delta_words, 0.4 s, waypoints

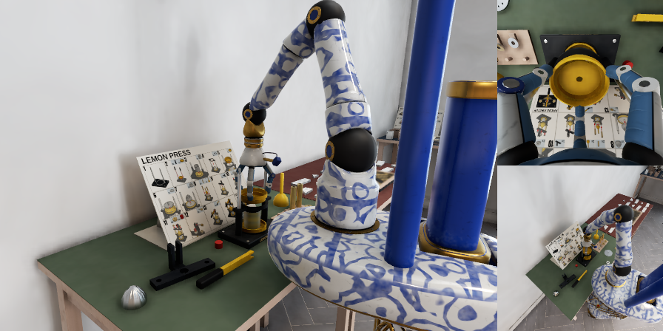R 21 345 1030, 1 100 1, -93 1 -37, 88, tips 0 -53 146, 44 25 146, -45 25 147. Base. Camera 493, 1 24 97, 100 -2 0

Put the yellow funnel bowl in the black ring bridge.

R right 1 down 8 tipaway 0 close 15t500511499i485492498m515492498 B500500500
